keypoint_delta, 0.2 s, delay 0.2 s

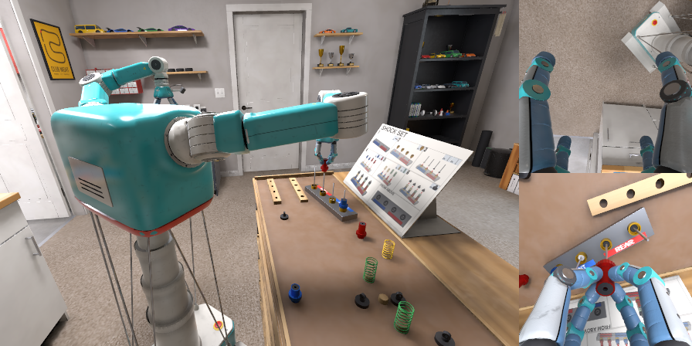R 232 295 834, 0 100 -1, 84 1 54, 14, tips 0 -13 122, 13 0 122, 0 14 122, -14 0 122. L -444 148 1149, -1 100 -1, 83 0 -55, 126, tips 0 73 123, 73 0 123, 0 -73 123, -73 0 123. Base. Camera 1327, -1 37 93, 100 4 0

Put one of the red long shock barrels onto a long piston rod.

R499520500511501508488501493t500510495i485500492m500485492r514500492 L500500500 B500500500
